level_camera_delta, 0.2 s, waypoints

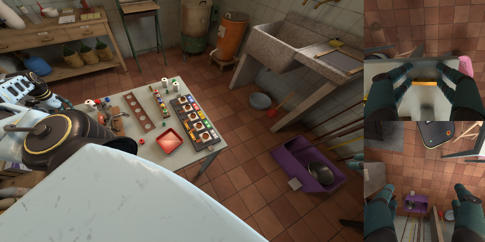R 456 294 22, 0 100 0, -54 0 84, 112, tips 19 -66 131, 19 66 131, -19 66 131, -19 -66 131. L -617 533 389, -1 100 -1, -36 0 93, 44, tips 18 31 131, 19 -30 131, -19 -33 131, -19 33 131. Base. Head 35 57. Camera 549, 0 84 54, 100 0 0

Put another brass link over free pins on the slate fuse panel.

R500500500500500500500 L500486500500500500501t500500500i500499500m500504500r500496500
